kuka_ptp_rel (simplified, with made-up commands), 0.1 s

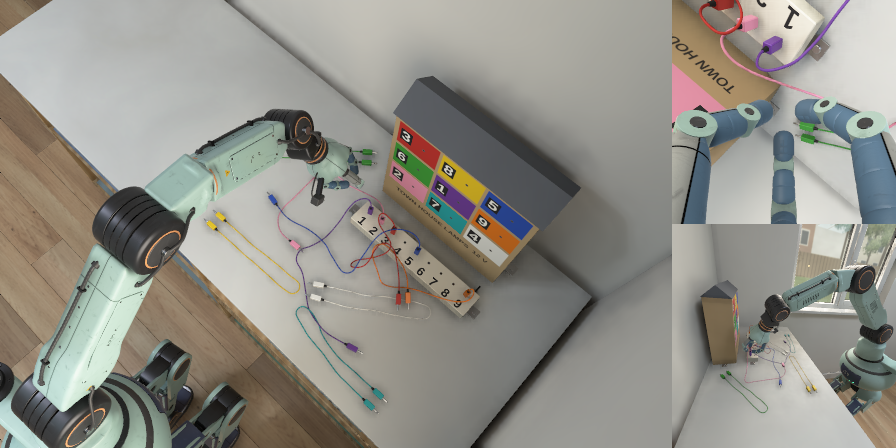R joints 3 32 74 -31 45 -68, 649 -128 112, 32 -39 -86, 17 92 -36, 22, tips 0 -19 146, 16 9 147, -17 9 147. Torso joints 166. Base. Camera 143 -432 1284, 31 21 -92, 58 -81 1

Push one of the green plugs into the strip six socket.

PTP_REL {A1 -2.42, A2 1.78, A3 -1.75, A4 -4.25, A5 2.14, A6 -1.83}
